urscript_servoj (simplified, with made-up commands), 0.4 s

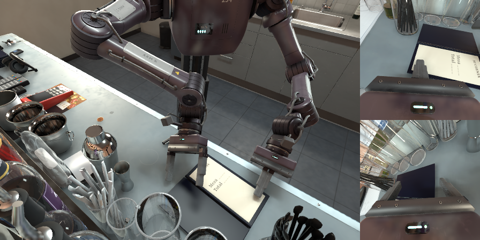R joints 90 33 -116 107 -61 -67 35, 582 -170 51, 83 -24 -51, -53 -65 -55, 103. L joints 30 29 -40 90 -33 -25 -134, 632 38 20, 63 -55 -55, -66 -75 0, 0. Torso joints 844. Camera 875 -236 563, -71 12 -69, 14 99 3
right: servoj([1.5692, 0.5726, -2.0251, 1.8632, -1.0688, -1.1637, 0.6167])
right: rq_move(16)
left: servoj([0.5240, 0.5139, -0.6923, 1.5625, -0.5756, -0.4297, -2.3389])
left: rq_move(255)
set_torso([0.844])

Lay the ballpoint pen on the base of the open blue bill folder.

right: servoj([1.5264, 0.5947, -1.8652, 1.9431, -1.3495, -1.1861, 0.7514])
right: rq_move(109)
left: servoj([0.5112, 0.5602, -0.6729, 1.6795, -0.6492, -0.4971, -2.2556])
left: rq_move(167)
